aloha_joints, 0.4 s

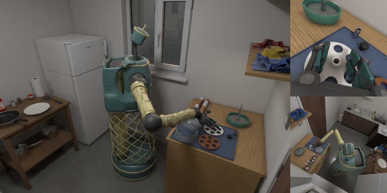R joints 75 81 86 125 23 46 75, 718 -427 56, 82 -1 -58, -1 -100 0, 55. Torso joints 658. Base. Camera 126 -1602 956, 1 88 -47, 100 -1 0
[1.307, 1.421, 1.503, 2.186, 0.395, 0.810, 1.305, 0.49, 0.658, 0.000, 0.000, 0.000]

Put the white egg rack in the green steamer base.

[1.299, 1.416, 1.495, 2.179, 0.374, 0.804, 1.321, 0.49, 0.658, 0.000, 0.000, 0.000]
